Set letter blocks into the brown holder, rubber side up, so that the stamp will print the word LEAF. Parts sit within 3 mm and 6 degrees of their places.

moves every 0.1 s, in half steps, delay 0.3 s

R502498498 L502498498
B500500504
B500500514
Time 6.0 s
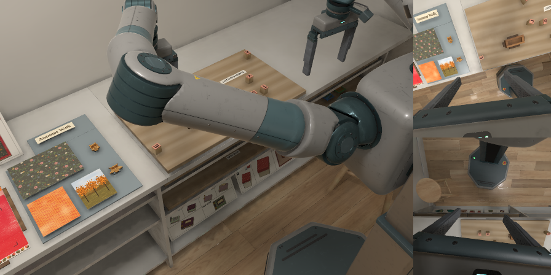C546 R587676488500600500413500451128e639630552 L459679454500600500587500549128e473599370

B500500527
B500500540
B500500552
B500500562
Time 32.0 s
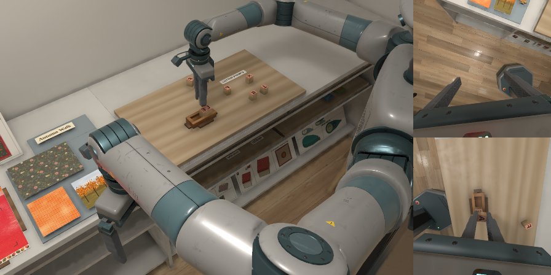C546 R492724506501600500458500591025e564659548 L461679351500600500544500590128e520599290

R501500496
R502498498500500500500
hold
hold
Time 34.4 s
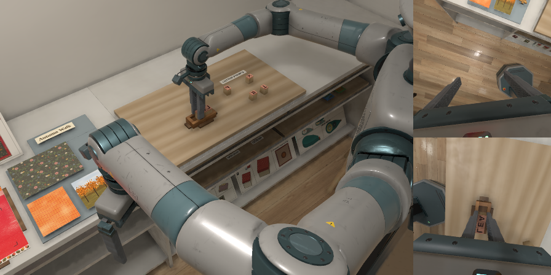C546 R489736500500600500440500580025e562666545 L461679351500600500544500590128e520599290

hold
hold
R502494500
R501472504500498500500
R500450516500496500500
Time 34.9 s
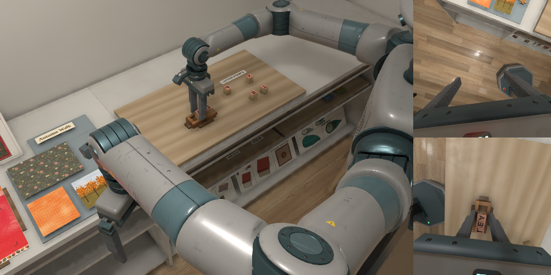C546 R490736500500600500440500580040e563666545 L462679351500600500544500590128e520599290

R496440554500486500500
R490446596500476500500
R485462629500468500500
R481476647500466500500
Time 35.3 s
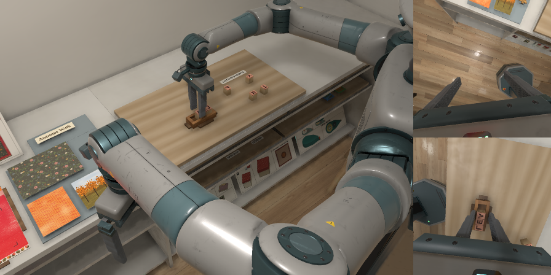C546 R489732502500600500439500579040e563664545 L461679351500600500544500590128e520599290

R480490653500464500500
R480500653502462500500
R481510647502464502500
R484520635502466502500
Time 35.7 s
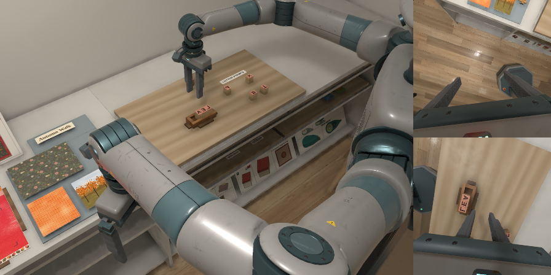C546 R486726521500600499426501567040e566659549 L462679351500600500544500590128e520599290

R488532607502474502500
R493538574502482500500
R496532540502490500500
hold
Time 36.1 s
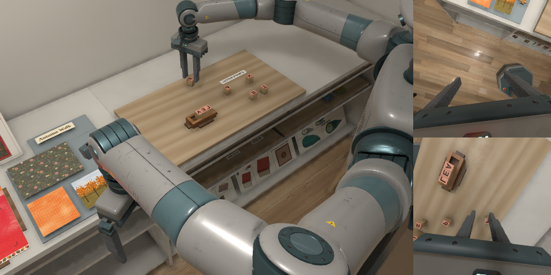C546 R482728544500600499414501552040e568659551 L462679351500600500544500590128e521600290

R501506506
hold
hold
hold
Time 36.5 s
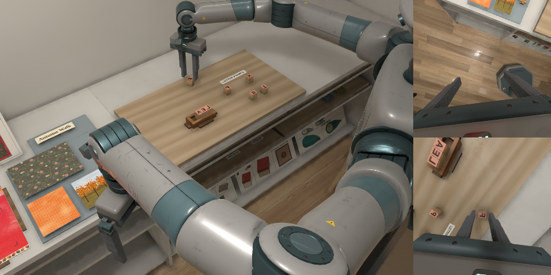C546 R481733551500600499411501546040e567661549 L461679351500600500544500590128e521600290

R500512500
R500524500
R500534500
R502534500
